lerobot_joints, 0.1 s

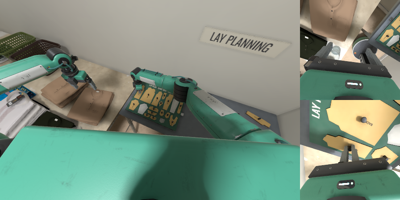R joints 65 -13 -95 37 73 -71 131, 639 135 28, 0 -1 -100, -97 -23 0, 10. L joints 69 77 -77 113 -97 85 -144, 485 439 249, 0 0 -100, 0 -100 0, 110. Torso joints 820. Base. Camera 124 9 746, 51 3 -86, 7 -100 0
{"right_j1.pos": 64.6, "right_j2.pos": -13.3, "right_j3.pos": -95.2, "right_j4.pos": 37.3, "right_j5.pos": 73.5, "right_j6.pos": -71.3, "right_j7.pos": 131.4, "right_grip.pos": 10, "left_j1.pos": 68.6, "left_j2.pos": 77.3, "left_j3.pos": -76.7, "left_j4.pos": 113.5, "left_j5.pos": -97.4, "left_j6.pos": 84.8, "left_j7.pos": -144.0, "left_grip.pos": 100, "t1.pos": 820.5, "forward.pos": 0.0, "left.pos": 0.0, "turn_left.pos": 0.0}

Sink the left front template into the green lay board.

{"right_j1.pos": 64.5, "right_j2.pos": -13.3, "right_j3.pos": -95.2, "right_j4.pos": 37.2, "right_j5.pos": 73.4, "right_j6.pos": -71.2, "right_j7.pos": 131.3, "right_grip.pos": 26, "left_j1.pos": 68.7, "left_j2.pos": 77.3, "left_j3.pos": -76.7, "left_j4.pos": 113.5, "left_j5.pos": -97.4, "left_j6.pos": 84.8, "left_j7.pos": -144.0, "left_grip.pos": 100, "t1.pos": 820.4, "forward.pos": 0.0, "left.pos": 0.1, "turn_left.pos": 0.0}
